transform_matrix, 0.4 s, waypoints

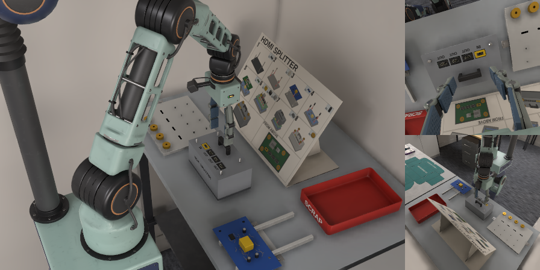R 435 257 1004, 0 1 -100, 0 100 1, 73. Base. Camera -137 -770 1970, 34 69 -64, 89 -45 0
matrix: -1.000 -0.003 0.005 0.435 -0.003 1.000 0.008 0.257 -0.005 0.008 -1.000 1.004; gripper: 0.073
base: 0.000 0.000 0.000

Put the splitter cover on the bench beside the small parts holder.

matrix: -1.000 -0.003 0.001 0.440 -0.003 1.000 0.010 0.249 -0.001 0.010 -1.000 1.000
